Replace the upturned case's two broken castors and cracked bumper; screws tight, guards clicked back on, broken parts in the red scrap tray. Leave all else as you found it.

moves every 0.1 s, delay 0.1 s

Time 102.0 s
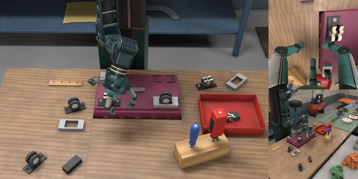C546 R481745466502600499559499581060t500462653i533519652m467519652e471716539

R453505473500519501500
R453506473500519501500
R453506472500520501500
R453506472500520501500
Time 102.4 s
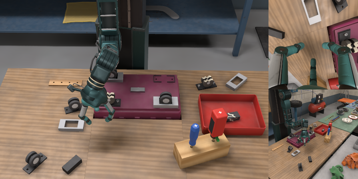C546 R461748455502600499579499561060t500462653i533519652m467519652e473716529

R453505473500519501500
R453505473500519501500
R454505473500519501500
R454506473500519501500
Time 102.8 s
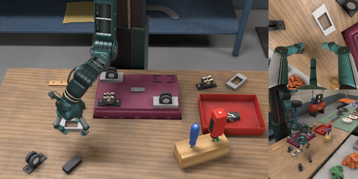C546 R441750443502600499593499536060t500462653i533519652m467519652e469713514

R454506473500519501500
R454505473500519501500
R455505474500519501500
R460505476500517501500
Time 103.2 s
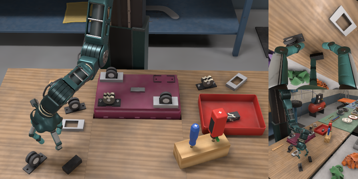C546 R421753432501600500600499509060t500462653i533519652m467519652e461707497

R466504480500514501500
R475503486500510501500
R483502491500507501500
R491501495500504501500
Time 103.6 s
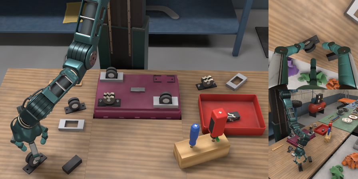C546 R408755424501600500600499490060t500462653i533519652m467519652e452696484

hold
hold
hold
hold
